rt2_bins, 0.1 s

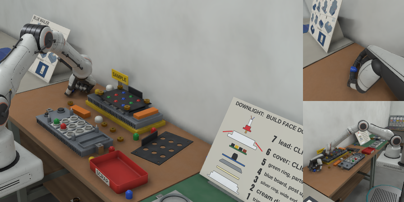R 715 509 -1, -21 47 -85, 91 41 0, 8, tips 25 45 154, 25 86 156, 9 62 93, -14 58 83, -30 58 75. Base. Camera -459 -1275 909, 64 65 -41, 72 -69 1

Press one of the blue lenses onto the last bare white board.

0 128 128 129 121 124 130 246 128 129 128 129 126 128 128 128 128 128 128 128 128 128 128 128 128 128
